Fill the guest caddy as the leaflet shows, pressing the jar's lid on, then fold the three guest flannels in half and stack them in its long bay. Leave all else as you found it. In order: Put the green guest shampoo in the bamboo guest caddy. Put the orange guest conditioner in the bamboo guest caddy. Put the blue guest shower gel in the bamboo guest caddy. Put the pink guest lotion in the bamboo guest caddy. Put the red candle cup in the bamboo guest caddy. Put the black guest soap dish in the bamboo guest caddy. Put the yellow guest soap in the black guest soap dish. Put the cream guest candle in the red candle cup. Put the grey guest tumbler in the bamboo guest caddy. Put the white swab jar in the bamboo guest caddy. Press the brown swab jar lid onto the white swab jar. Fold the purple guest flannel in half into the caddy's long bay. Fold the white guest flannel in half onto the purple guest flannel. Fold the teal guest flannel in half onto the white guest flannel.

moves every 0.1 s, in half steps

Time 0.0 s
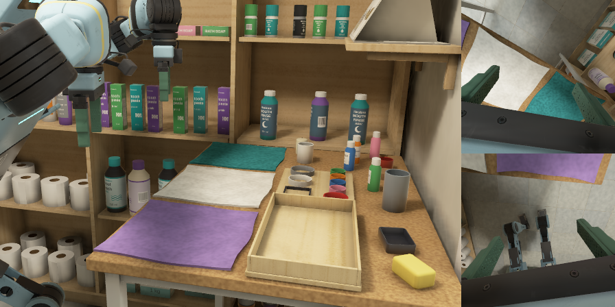C516 R432555476501600500509500400110e437513400 L460547551500600500491500600110e420511614

hold
hold
L504500500500498498500
L510502499498496496500
L516504498497496492500
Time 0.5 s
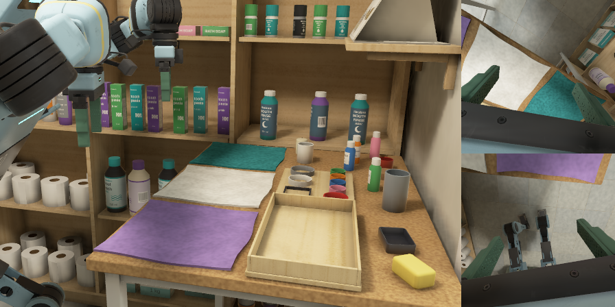C516 R432555476501600500509500400110e437513400 L461547551502600499489501599110e420511614

L522504499497494488500
L528504499494492485500
L536506498494490483500
L542506497491488479500
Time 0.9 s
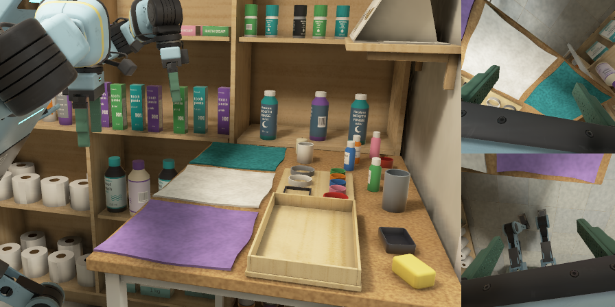C516 R432555476501600500509500400110e437513400 L468548550514599496483507598110e419512615

L548504498491488475500
L552500500489488473500
L558496499489488471500e493508513
L563492501488488467500e489502513
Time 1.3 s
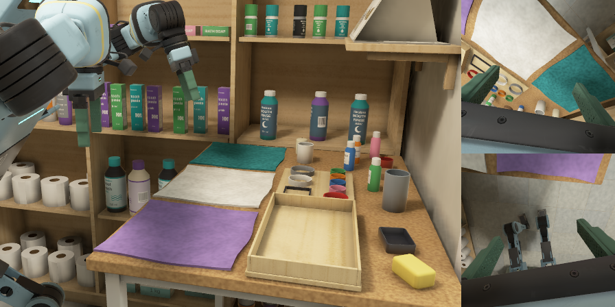C516 R432555476501600500509500400110e437513400 L480548550534593490477518596110e419514617

L564488501486488463500
L567482502485490461500
L567476502485492459500
L566470500485494457500e490512517
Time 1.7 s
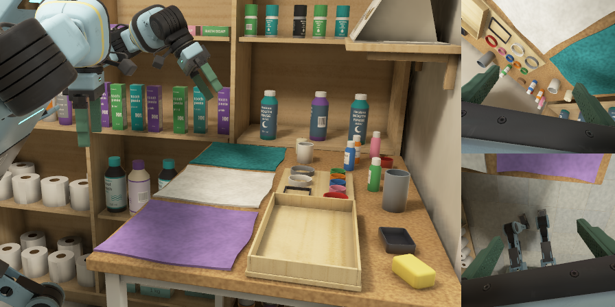C516 R432555476501600500509500400110e437513400 L494544551560578484478535591110e417516620

L563462501485498455500e488510518
L557454501486502453500e490514517
L550450500490506451500e488512518
L544444497492510451500e488508516
